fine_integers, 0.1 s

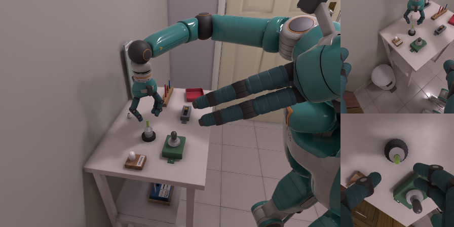R 523 -304 121, 0 -1 -100, -89 -45 1, 44, tips 0 -31 145, 12 30 146, -12 31 146. L 383 106 424, 43 -67 -61, -87 -48 -10, 126, tips 0 75 145, 12 -74 147, -12 -74 147. Base. Camera 518 350 584, -10 -81 -58, -99 15 -4
52295,-30388,12139,26698,-16422,-22,4431,0,-3125,14531,1151,2971,14608,-1152,3060,14613,38285,10559,42396,21409,-13378,11331,12610,0,7514,14544,1152,-7409,14653,-1151,-7409,14653,0,0,0

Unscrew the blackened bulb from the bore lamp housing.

50403,-28705,12239,22514,-21815,-46,4462,0,-3055,14526,1151,2933,14597,-1152,3072,14606,38295,10537,42370,21410,-13377,11328,12610,0,7515,14544,1152,-7410,14652,-1151,-7410,14652,-1,1,1
